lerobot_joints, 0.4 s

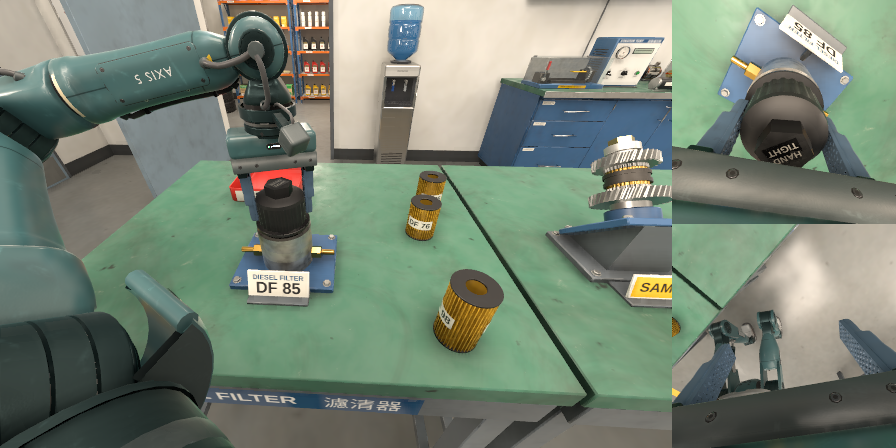R joints -15 135 41 95 -45 101 -148, 378 -298 250, 0 0 -100, 0 -100 0, 110. L joints 141 70 -117 119 -66 102 98, 344 312 118, 0 1 -100, -77 64 1, 73. Torso joints 245. Base. Head 34 36. Camera 103 48 339, 67 45 -59, 55 -83 0
{"right_j1.pos": -14.8, "right_j2.pos": 134.7, "right_j3.pos": 40.7, "right_j4.pos": 95.0, "right_j5.pos": -44.5, "right_j6.pos": 101.2, "right_j7.pos": -147.9, "right_grip.pos": 100, "left_j1.pos": 141.1, "left_j2.pos": 70.2, "left_j3.pos": -116.6, "left_j4.pos": 119.5, "left_j5.pos": -65.6, "left_j6.pos": 101.6, "left_j7.pos": 97.7, "left_grip.pos": 66, "t1.pos": 245.4, "forward.pos": 0.0, "left.pos": 0.0, "turn_left.pos": 0.0, "pan.pos": 33.6, "tilt.pos": 36.1}

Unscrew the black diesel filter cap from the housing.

{"right_j1.pos": -14.6, "right_j2.pos": 134.6, "right_j3.pos": 40.7, "right_j4.pos": 95.2, "right_j5.pos": -44.5, "right_j6.pos": 101.2, "right_j7.pos": -147.8, "right_grip.pos": 100, "left_j1.pos": 144.9, "left_j2.pos": 70.0, "left_j3.pos": -120.6, "left_j4.pos": 119.4, "left_j5.pos": -64.2, "left_j6.pos": 100.5, "left_j7.pos": 148.6, "left_grip.pos": 57, "t1.pos": 245.8, "forward.pos": 0.0, "left.pos": 0.0, "turn_left.pos": 0.0, "pan.pos": 33.5, "tilt.pos": 36.1}
